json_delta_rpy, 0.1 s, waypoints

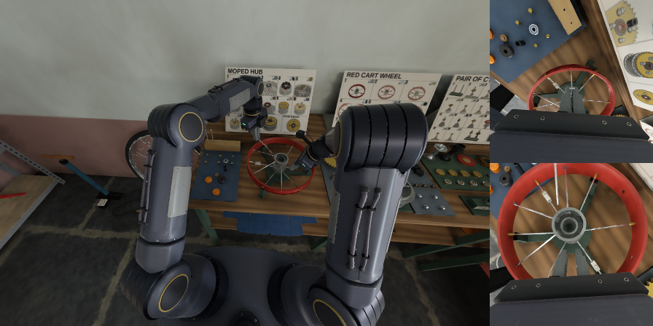R 507 -162 93, 20 37 -91, 87 -50 -1, 15. L 596 4 165, 0 -14 -99, 80 -60 8, 2. Base. Head 5 52. Camera 49 6 679, 61 5 -79, 9 -100 0

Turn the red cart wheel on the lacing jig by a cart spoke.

{"right": {"position": {"x": -1.0, "y": -0.2, "z": 0.0}, "rotation": {"roll": 0.0, "pitch": -0.1, "yaw": -0.2}}, "left": {"position": {"x": -11.8, "y": -30.3, "z": -28.4}, "rotation": {"roll": -4.9, "pitch": 9.1, "yaw": 6.0}, "grip": 0.00}, "base": {"forward": 0.1, "left": -0.5, "turn_left": 0.0}, "head": {"pan": -0.5, "tilt": -0.1}}
